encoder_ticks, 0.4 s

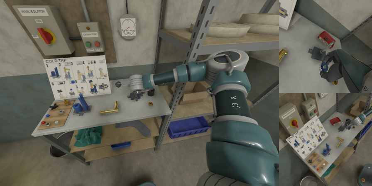R joints 110 41 -122 108 -120 70 -80, 579 -157 65, 0 0 -100, 91 -41 0, 27, tips 15 26 124, 24 68 125, 6 69 125, -10 41 57, -22 41 52. Torso joints 616. Camera 134 -30 524, 71 -23 -67, -31 -95 0
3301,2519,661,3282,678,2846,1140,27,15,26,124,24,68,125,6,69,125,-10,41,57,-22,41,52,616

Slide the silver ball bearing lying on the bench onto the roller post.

3381,2504,722,3192,810,2891,1000,12,20,65,107,21,49,118,5,48,116,-10,43,56,-22,42,51,616
